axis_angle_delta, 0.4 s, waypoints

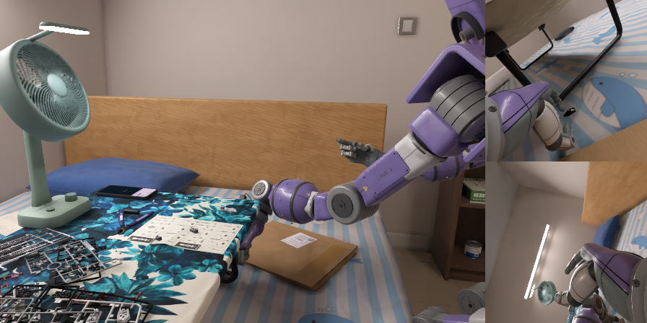R 548 13 342, -16 90 40, 99 17 2, 26, tips 15 18 125, 15 75 126, 6 44 74, -10 40 66. L 579 392 17, 4 6 -100, 40 -92 -4, 16, tips 17 -26 106, 17 -69 108, 7 -44 74, -10 -40 66. Camera -267 903 563, 82 -51 -24, -53 -85 1

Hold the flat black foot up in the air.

right position: 0.0 0.0 0.0; gripper: 2.6; thumb: 0.0 0.1 0.0; index: 0.0 0.0 0.0; middle: 0.0 0.0 0.0; ring: 0.0 0.0 0.0
left position: -0.2 1.8 -0.9; rotation: 0.31 -0.51 0.80 1.9; thumb: 0.0 0.0 0.0; index: 0.0 0.0 0.0; middle: 0.0 0.0 0.0; ring: 0.0 0.0 -0.1
